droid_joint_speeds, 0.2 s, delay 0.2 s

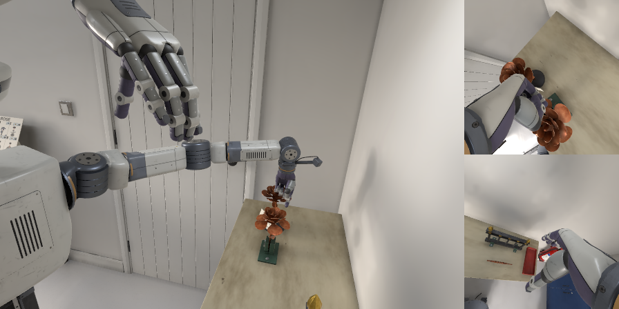R joints 149 -5 -97 48 -67 98 -127, 483 76 1526, 0 0 -100, 100 0 0, 96, tips 15 -12 123, 21 106 124, 4 106 125, -13 107 122, -28 104 102. L joints 76 73 -66 43 71 -91 69, 457 736 1046, 9 -46 -88, 17 -87 47, 0, tips 21 -44 80, 18 -44 123, 6 -44 74, -10 -40 66, -22 -39 60. Torso joints 766. Base. Camera 736 -167 1620, -46 80 -38, 86 51 4

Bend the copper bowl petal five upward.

[-0.01, 0.01, 0.00, 0.00, 0.00, 0.00, 0.00, 0.00, 0.000, 0.000, 0.000, 0.000, 0.000, 0.000, 0.000, 0.000, 0.000, 0.000, 0.000, 0.000, 0.000, 0.000, 0.000, -0.22, 0.38, 0.01, 0.59, 0.19, -0.08, 0.94, 1.00, 0.000, 0.000, 0.000, 0.002, -0.005, 0.003, 0.000, 0.000, 0.000, 0.000, 0.000, 0.000, 0.000, 0.000, 0.000, 0.000, 0.000, 0.000, 0.00]
